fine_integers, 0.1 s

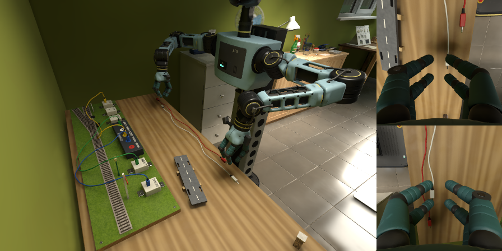R 394 -236 105, 10 16 -98, 99 0 11, 18, tips 19 -17 131, 19 17 131, -19 17 131, -19 -17 131. L 390 384 106, 12 -5 -99, -99 3 -12, 18, tips 19 17 131, 19 -17 131, -19 -17 131, -19 17 131. Base. Camera 818 783 605, -43 -72 -55, -87 50 3
39381,-23596,10488,-21735,-21930,-2946,1810,1858,-1735,13068,1857,1695,13082,-1857,1698,13094,-1857,-1702,13099,39046,38386,10587,-21529,22164,-1823,1781,1899,1728,13086,1857,-1673,13091,-1857,-1749,13141,-1857,1708,13095,0,0,0

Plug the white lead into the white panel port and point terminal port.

38290,-25366,6018,-22497,-21916,69,1842,1858,-1733,13065,1857,1689,13083,-1857,1714,13175,-1857,-1671,13078,37844,38942,6105,-22110,22363,-15,1788,1903,1726,13088,1857,-1679,13087,-1857,-1745,13146,-1857,1770,13163,0,2,0
